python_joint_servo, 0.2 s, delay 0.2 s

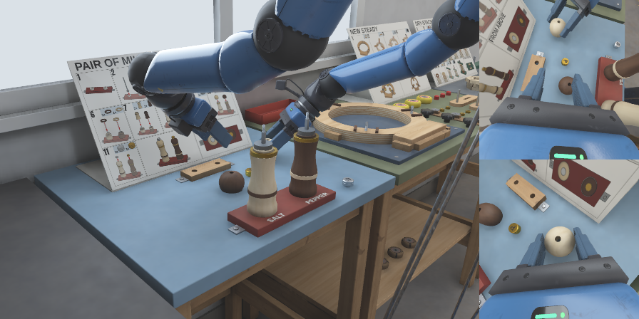R joints 0 18 48 49 -46 100, 604 -90 25, 44 55 -71, 78 -63 0, 56. L joints 6 23 56 45 -84 81, 571 107 105, 5 -70 -71, -100 -7 0, 54. Torso joints 824. Base. Camera -141 687 422, 68 -63 -38, -67 -74 0
right.servo_j([-0.005, 0.318, 0.843, 0.862, -0.808, 1.751])
right.gripper.move(0.056)
left.servo_j([0.100, 0.404, 0.986, 0.788, -1.464, 1.416])
left.gripper.move(0.054)
torso.move(0.824)
base.move(0.000, 0.000, 0.000)

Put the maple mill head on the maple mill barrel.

right.servo_j([-0.074, 0.198, 1.132, 0.786, -0.958, 1.851])
right.gripper.move(0.046)
left.servo_j([0.101, 0.403, 0.987, 0.788, -1.464, 1.416])
